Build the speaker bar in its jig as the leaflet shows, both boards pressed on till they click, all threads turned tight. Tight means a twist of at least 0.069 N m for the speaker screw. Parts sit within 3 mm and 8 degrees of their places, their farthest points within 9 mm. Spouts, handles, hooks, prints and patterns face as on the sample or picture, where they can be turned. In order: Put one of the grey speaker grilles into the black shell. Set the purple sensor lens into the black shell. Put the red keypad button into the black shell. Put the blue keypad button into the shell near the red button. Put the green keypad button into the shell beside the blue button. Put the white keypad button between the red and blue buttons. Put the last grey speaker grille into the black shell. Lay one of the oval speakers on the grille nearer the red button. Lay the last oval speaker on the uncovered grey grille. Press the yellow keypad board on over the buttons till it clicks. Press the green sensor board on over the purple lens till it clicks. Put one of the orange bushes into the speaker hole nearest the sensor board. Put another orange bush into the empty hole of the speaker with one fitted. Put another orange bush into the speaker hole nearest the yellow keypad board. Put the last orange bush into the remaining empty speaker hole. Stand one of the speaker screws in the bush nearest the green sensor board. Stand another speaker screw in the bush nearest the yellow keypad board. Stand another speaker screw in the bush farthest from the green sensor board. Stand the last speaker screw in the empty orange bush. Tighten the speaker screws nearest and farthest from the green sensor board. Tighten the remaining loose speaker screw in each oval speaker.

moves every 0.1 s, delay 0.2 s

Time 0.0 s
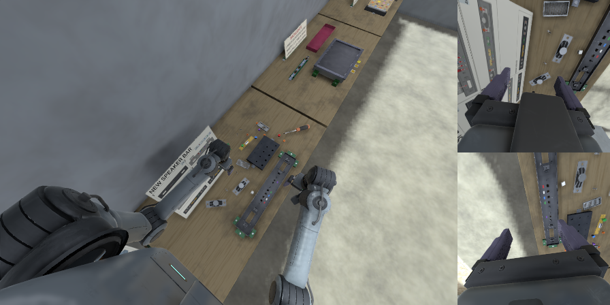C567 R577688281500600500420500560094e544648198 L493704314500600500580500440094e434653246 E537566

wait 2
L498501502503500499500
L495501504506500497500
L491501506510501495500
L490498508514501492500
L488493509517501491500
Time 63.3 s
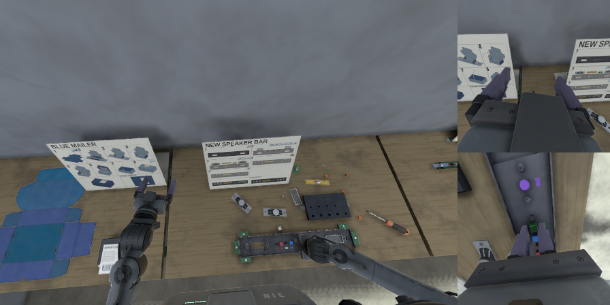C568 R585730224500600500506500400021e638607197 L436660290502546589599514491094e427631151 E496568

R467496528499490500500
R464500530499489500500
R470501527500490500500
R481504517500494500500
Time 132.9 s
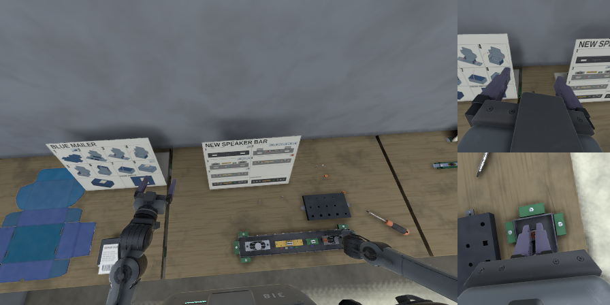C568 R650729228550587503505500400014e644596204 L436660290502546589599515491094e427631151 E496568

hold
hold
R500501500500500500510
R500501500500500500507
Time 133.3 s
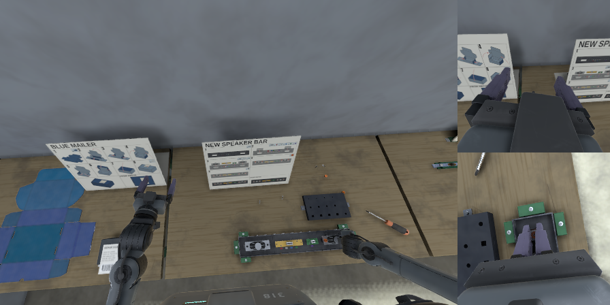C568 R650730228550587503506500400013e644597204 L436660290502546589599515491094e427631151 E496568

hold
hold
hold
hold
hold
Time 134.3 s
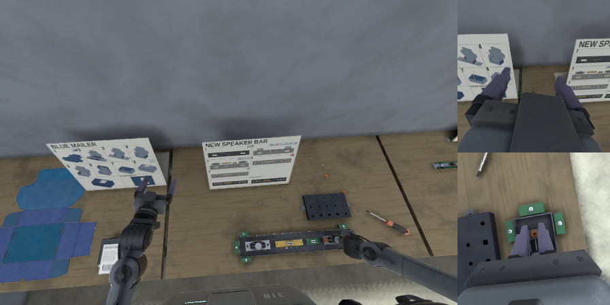C568 R649727228550587503506500400020e644596205 L436660290501546589599515491094e427631151 E496568

R462494497
R452499496
R454501496
R464502498
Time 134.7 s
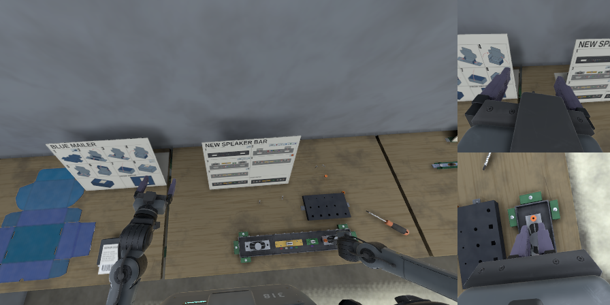C568 R637722227550587503506500400020e645593206 L436660290502546589599514491094e427631151 E496568

R479509499
R491515500
R497512500
R500504500
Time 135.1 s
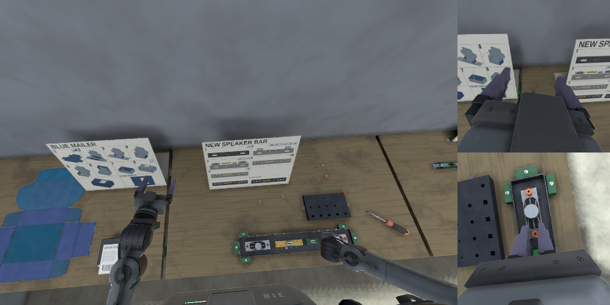C568 R624725226550587503505500400020e642601202 L436660290501546589599515491094e427631151 E496568

hold
hold
hold
R500488500
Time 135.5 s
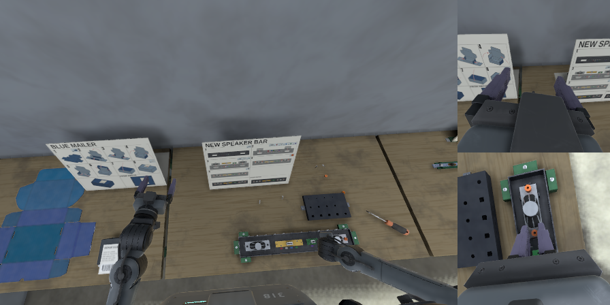C568 R624727226550587503506500400020e641604202 L436660290502546589599514491094e427631151 E496568

R502478502500499501500
R509481512500497503500
R516489524499494506508
R525495538498491509500
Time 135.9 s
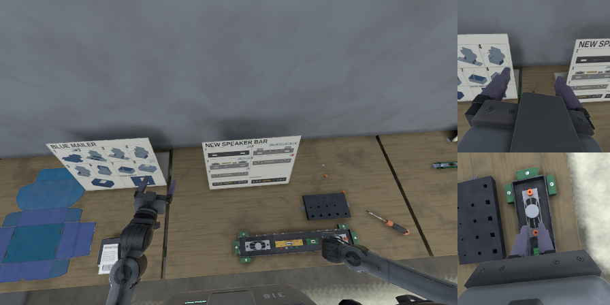C568 R624721227549587504507500400020e643599203 L436660290502546589599514491094e427631151 E496568

R532499548498488512500
R535501553497487513500
R535501554496487513500
R534500554496487513500
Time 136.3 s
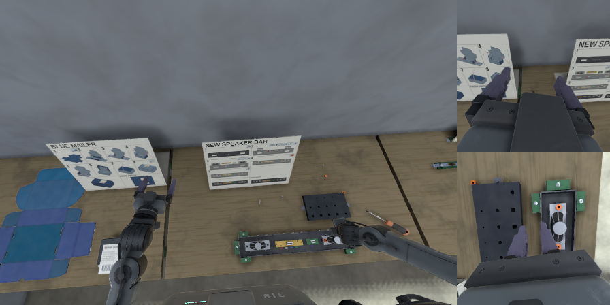C568 R636719245534594508522500402028e647590210 L436660290502546589599514491094e427631151 E496568

R534500553496487513500
R533500550495487511500
R530500546495488510500e484541516
R525502539495490509500e479542524
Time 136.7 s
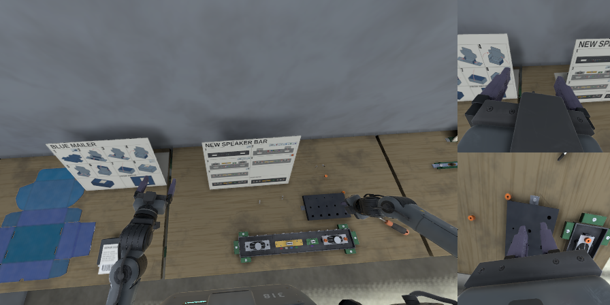C568 R652720268514599506541500409028e646591215 L436660290502546589599514491094e427631151 E496568

R521505530495492507500e477534536
R515510522497495504500e478525538
R507519511499497502500e480521530
R502519502
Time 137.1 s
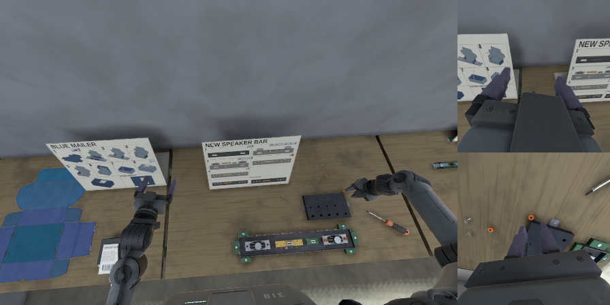C568 R663721284501600501553500415028e638607226 L436660290501546589599515491094e427631151 E496568

R501510499
hold
hold
hold
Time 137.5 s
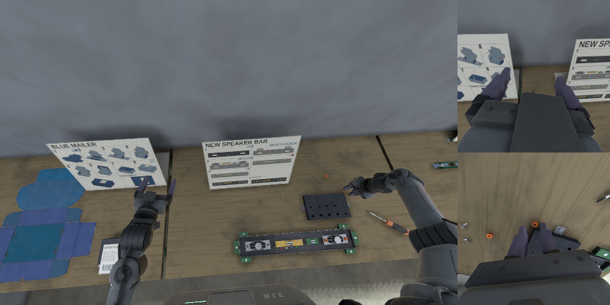C568 R663727286500600501555501416028e632613235 L436660290501546589599515491094e427631151 E496568

R501504499
R501508499499500500500
R499510499
R499510500
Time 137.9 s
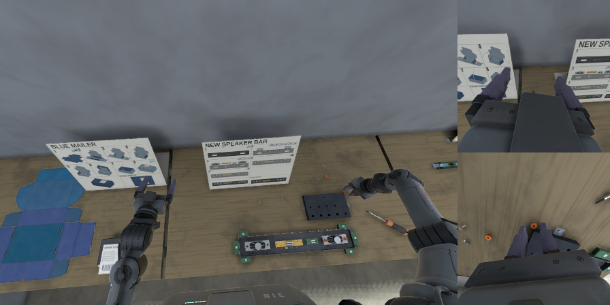C568 R664728285500600500555500416028e632614235 L436660290502546589599514491094e427631151 E496568

R501512500
R500513500
R499510500
R501506500
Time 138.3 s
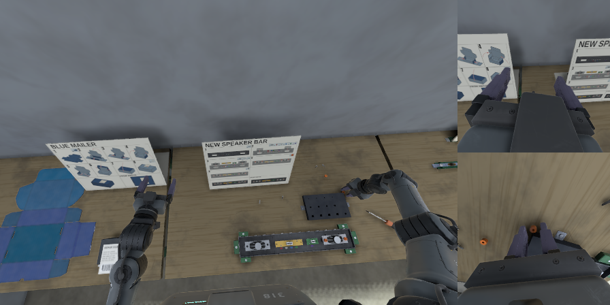C568 R664733285500600500555500416028e627616241 L436660290501546589599515491094e427631151 E496568

R501503500
hold
R500500500
R500500500500500500482
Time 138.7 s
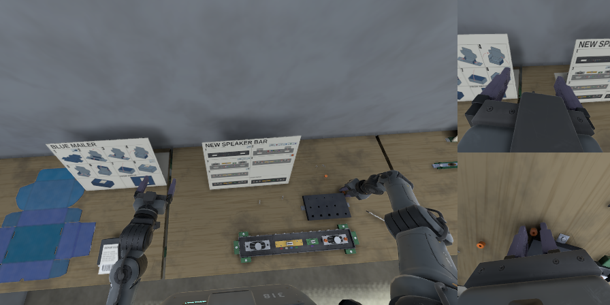C568 R664735285500600500555500416028e623618245 L436660290501546589599514491094e427631151 E496568

hold
R500500500
hold
hold
hold
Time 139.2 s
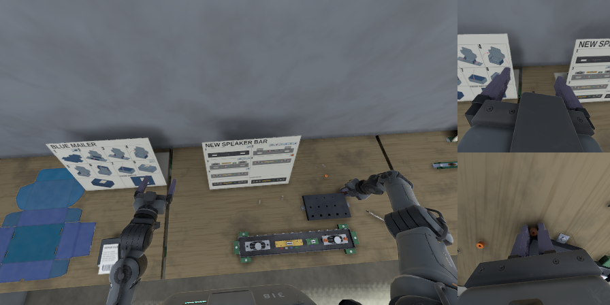C568 R664735285500600500555500416014e623618245 L436660290502546589599515491094e427631151 E496568

R500500500500500500496
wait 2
R500492500
R499481500500501500500
R500468497
R494461495500501500500
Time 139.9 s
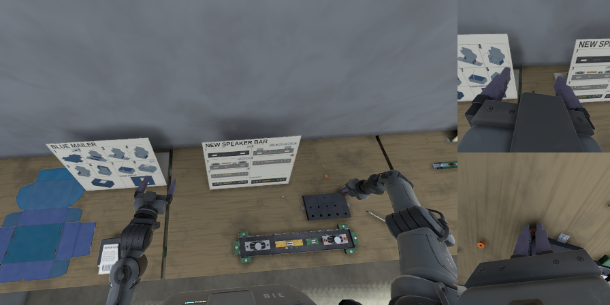C568 R663734285500600500555500416014e625618243 L436660290501546589599515491094e427631151 E496568

R480470489500502500500e524480460
R464484481500504501500
R451495473500506501500
R445499470500507501500
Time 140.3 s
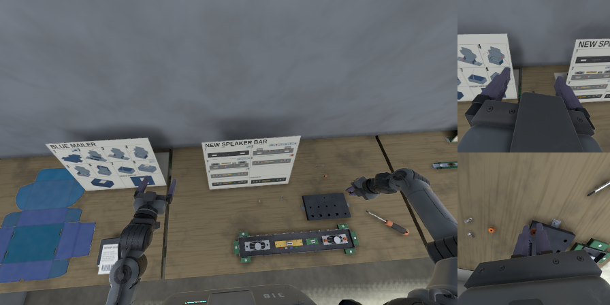C568 R660720283501600500553499415014e637609226 L436660290502546589599514491094e427631151 E496568

R443500468500508501500
R443500468500508501500
R443501468500507501500e500498480
R443501469500507501500e498503481
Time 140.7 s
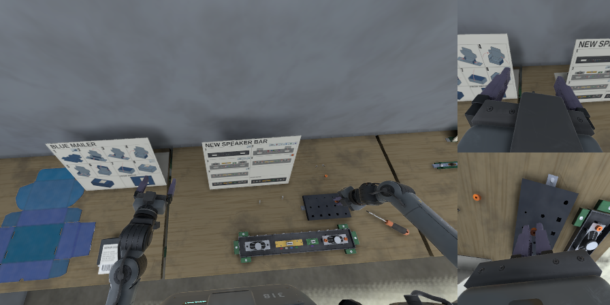C568 R635717270501600500545499411014e641602213 L434659286500546589599514493094e427630147 E496568

R444501468500507500500e496507482
R444500468500508500500e494510482
R444500468500508500500e491514482
R444500468500507500500e487518481
